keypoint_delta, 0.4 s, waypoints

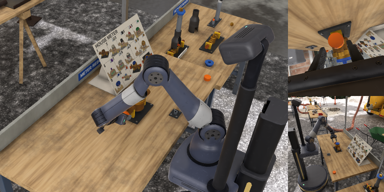R -23 1235 1324, 41 58 71, -87 0 50, 52. Base. Camera 1314, 4 64 76, 100 -6 0

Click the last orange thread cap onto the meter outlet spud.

R563450516511531447511531478 B500500500
